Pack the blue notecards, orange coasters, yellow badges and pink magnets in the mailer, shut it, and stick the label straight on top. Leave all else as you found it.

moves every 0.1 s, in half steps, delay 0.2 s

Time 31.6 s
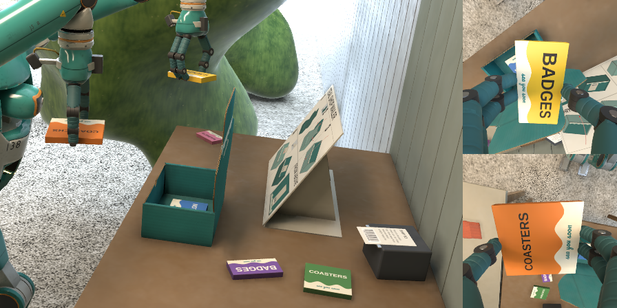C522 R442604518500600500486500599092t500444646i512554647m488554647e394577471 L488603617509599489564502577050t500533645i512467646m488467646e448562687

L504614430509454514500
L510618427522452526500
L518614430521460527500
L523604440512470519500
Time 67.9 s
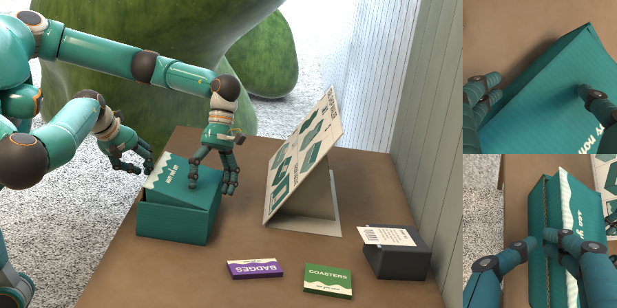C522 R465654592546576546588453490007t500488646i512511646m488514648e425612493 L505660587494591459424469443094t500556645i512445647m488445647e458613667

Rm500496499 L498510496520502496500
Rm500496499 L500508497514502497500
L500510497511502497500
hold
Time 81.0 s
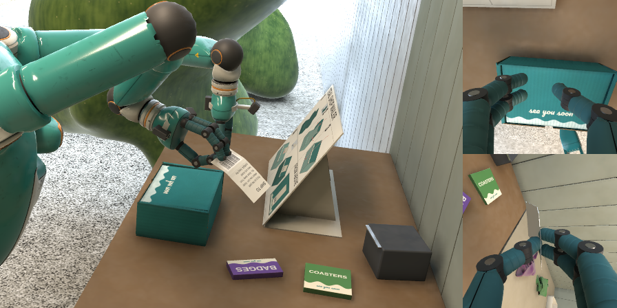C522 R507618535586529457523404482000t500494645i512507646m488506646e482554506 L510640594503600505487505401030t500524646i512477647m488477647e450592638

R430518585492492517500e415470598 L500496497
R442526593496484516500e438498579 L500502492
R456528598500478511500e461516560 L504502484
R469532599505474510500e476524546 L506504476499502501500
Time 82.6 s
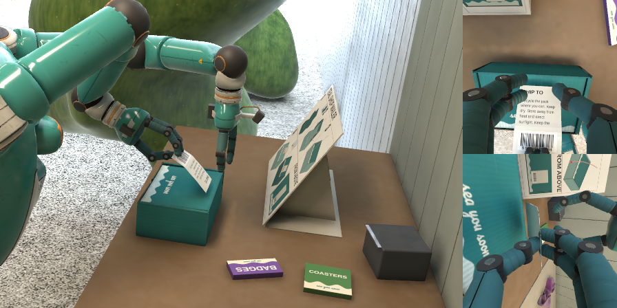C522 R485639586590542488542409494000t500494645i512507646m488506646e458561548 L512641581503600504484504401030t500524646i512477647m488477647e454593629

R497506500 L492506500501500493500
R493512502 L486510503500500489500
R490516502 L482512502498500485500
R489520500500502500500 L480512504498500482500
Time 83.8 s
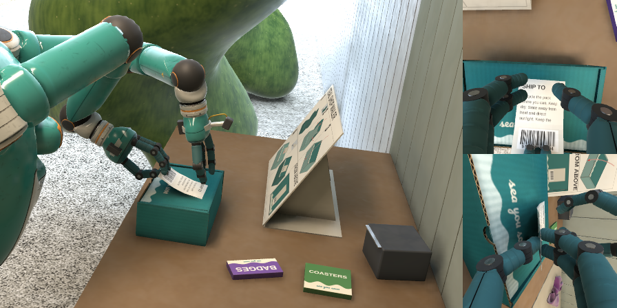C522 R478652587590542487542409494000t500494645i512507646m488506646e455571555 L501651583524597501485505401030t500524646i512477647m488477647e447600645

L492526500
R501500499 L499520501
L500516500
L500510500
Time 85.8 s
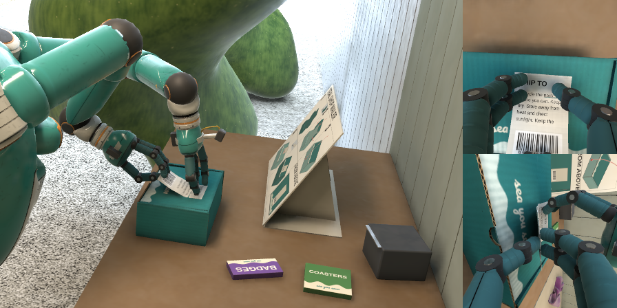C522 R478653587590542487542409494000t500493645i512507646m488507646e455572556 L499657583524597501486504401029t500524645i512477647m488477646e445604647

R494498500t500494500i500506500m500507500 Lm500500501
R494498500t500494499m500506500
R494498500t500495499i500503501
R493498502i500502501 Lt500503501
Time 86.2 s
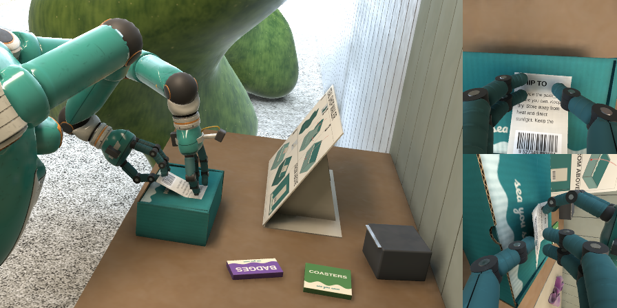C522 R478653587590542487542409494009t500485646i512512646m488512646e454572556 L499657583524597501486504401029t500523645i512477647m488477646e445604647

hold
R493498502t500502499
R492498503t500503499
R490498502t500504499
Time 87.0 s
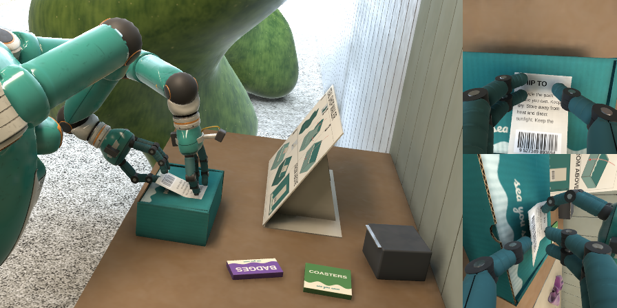C522 R477653587590542487541409494016t500482646i512515646m488515646e454572556 L499657583524597501486504401029t500524645i512477647m488477646e445604647

R489498503t500505498
hold
R489498503
hold
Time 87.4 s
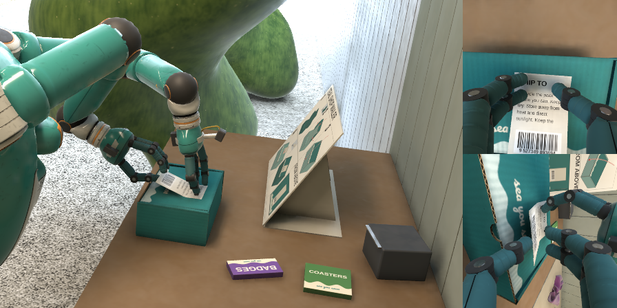C522 R477652587590542487541409494015t500483646i512515646m488515646e454572556 L498657583524597501485504401029t500523646i512477647m488477647e445604647

R489498503
R489498503t500504498 Lt500505501
R493498502t500501500
Rt500498501
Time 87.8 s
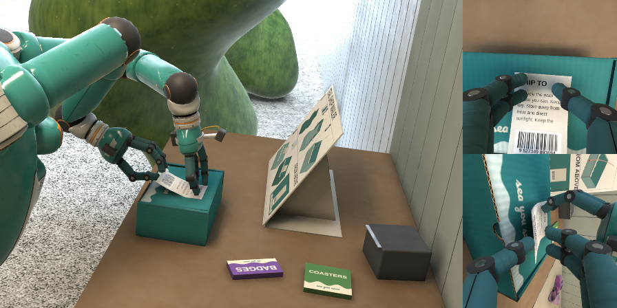C522 R475652588590542487542409494012t500486644i512515646m488515646e454572556 L498657583524597501485504401029t500523646i512477647m488477647e445604647

hold
Rt500498501
hold
Lm500500501
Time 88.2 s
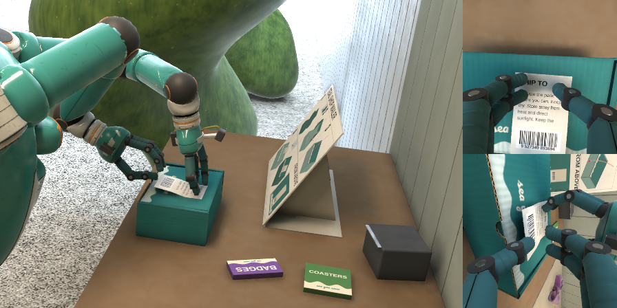C522 R474652588590542487542409494013t500484645i512515646m488515646e453572556 L499657583524597501485504401030t500524645i512477647m488478647e445604647

R497498500t500497500i500503500m500503500
R492494500t500497500 Lm500499501
R481488491497508506500t500492500i500508500m500508500
R469480472494520516500t500489500i500512500m500512500e504478490
R472468439488528527500i500510500m500510500e510448474 L499516499
R486456406485530537500e543430442 L494514500
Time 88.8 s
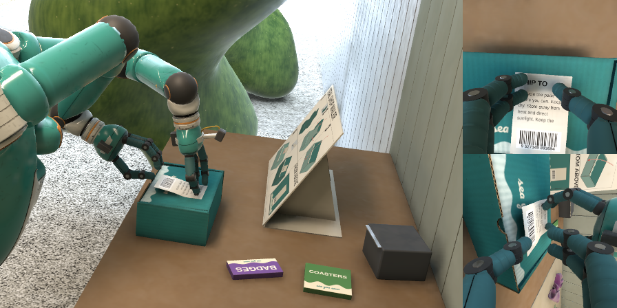C522 R472650587589544485543410493021t500480645i512518646m488518646e453571556 L499657583524597501485504401030t500524645i512477647m488478647e445604647

R508454391487518537500e571432411 L489514500e497504503
R532460394496500531500e578436389 L483514501e493510507
R548474400505486524500 L473514503m500498500
R556478404516480518500e581464347 L462514506
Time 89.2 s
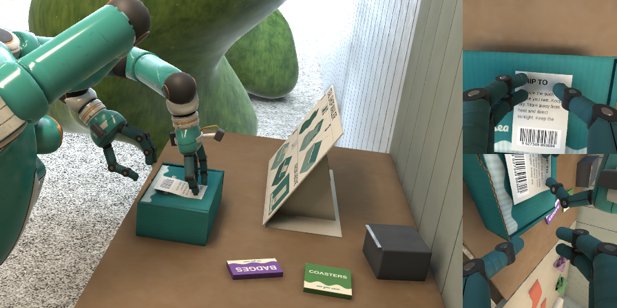C522 R468642569572561467562422491039t500471645i512528647m488528646e461558544 L498657584524597501485505401030t500525646i512477647m488478647e444604647

R550484416522482515500 L458514507
R536490435525486512500 L459514506t500502501
R518494462519492506500 L459514506t500501501
R506498484509498502500 L458514507
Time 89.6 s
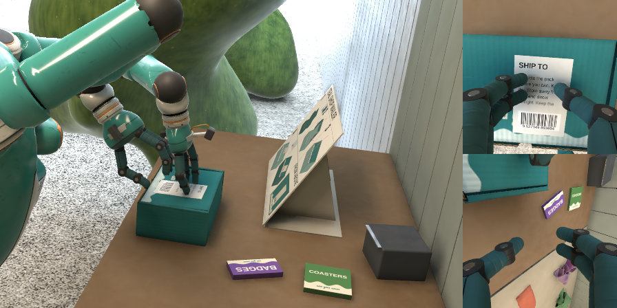C522 R478638549565574482574433493040t500471645i512528647m488528646e477549513 L492657584525597500485504401032t500526646i512477647m488477647e442605651

L459514509t500501501
L465514509m500501500
L470512505t500501500
L475508504
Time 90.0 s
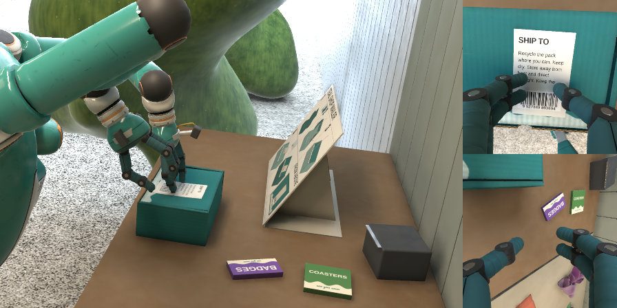C522 R481637544564577492576436489040t500471645i512528647m488528646e480549500 L484658585525597500486504401031t500525646i512477647m488476647e439605654

L482494502
L492472503t500501501
L507444510t500509500i500491500m500491500
L522428523i500490500m500490500
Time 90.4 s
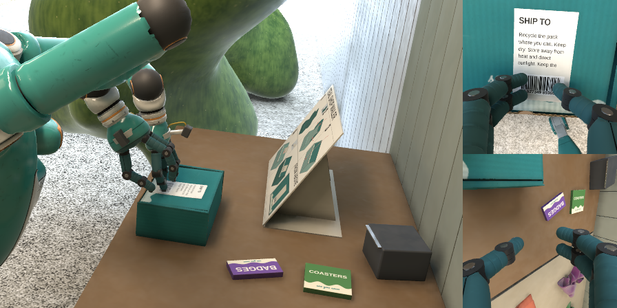C522 R481637544564577491576436489040t500471645i512528647m488528646e480549501 L479657586524597501486504401031t500525646i512477647m488477647e438605656

R500502500 L535418533
L541416538
L538426538
L534438531
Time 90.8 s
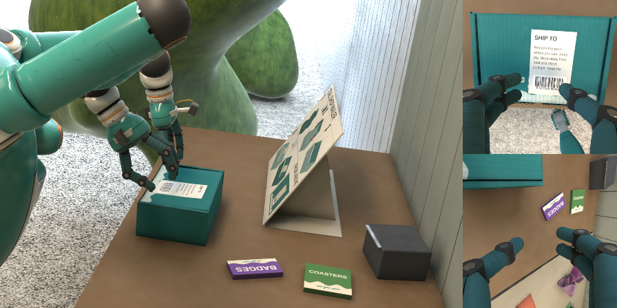C522 R481637544564576491576436489040t500471645i512528647m488528646e479549501 L483643590524597501485505401048t500533646i512469647m488469647e437597657

L524458522
L510482509
L501498501500500500500
L500502500
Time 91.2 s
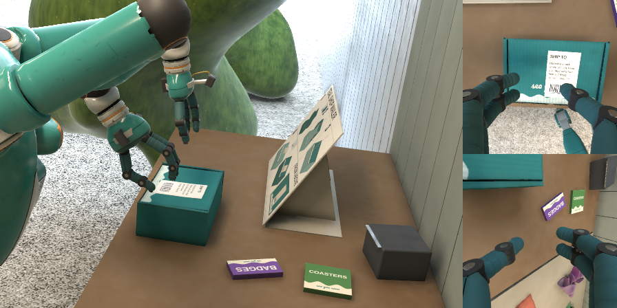C522 R481637544564576491576436489040t500471645i512528647m488528646e479549501 L490629597523597501485504401050t500534646i512467647m488467647e436590658

hold
hold
hold
R497502500 L500504500
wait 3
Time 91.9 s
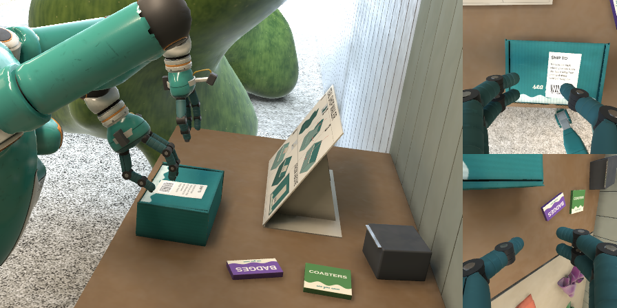C522 R481637544564576491576436489040t500471645i512528647m488528646e479549501 L491629597524597501485505401050t500534646i512467647m488467647e436590658

hold
hold
hold
hold
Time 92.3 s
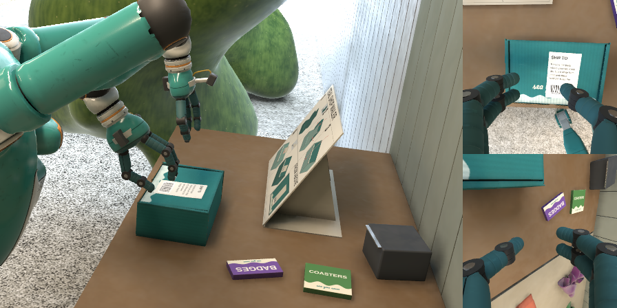C522 R480637544564576491576436489040t500471645i512528647m488528646e479549501 L491629597524597501485505401050t500534646i512467647m488467647e436590658

hold
hold
hold
hold
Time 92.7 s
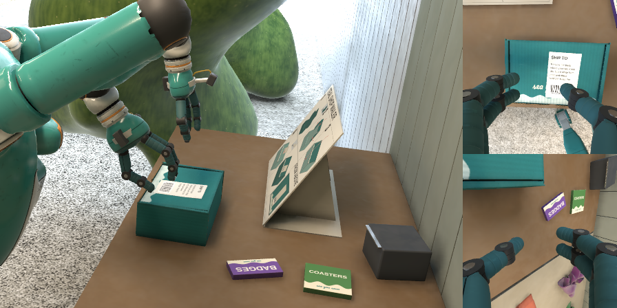C522 R480637544564576491576436489040t500471645i512528647m488528646e479549501 L491629597524597501485505401050t500534646i512467647m488467647e436590658

done
